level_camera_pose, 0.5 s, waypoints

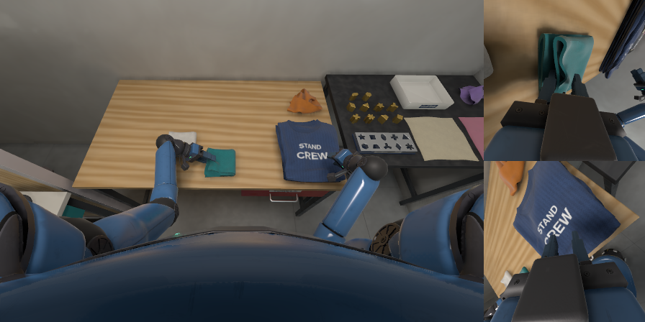R 381 683 359, -1 82 57, 70 41 -58, 30. L -152 807 420, 74 67 0, 67 -74 1, 34. Base. Head 0 63. Camera 1647, 0 89 46, 100 0 0
R595671340499582557570541442030 L462702355574567500567426501034 B500500500 E500500

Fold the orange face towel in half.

L454698355574567500567426501034
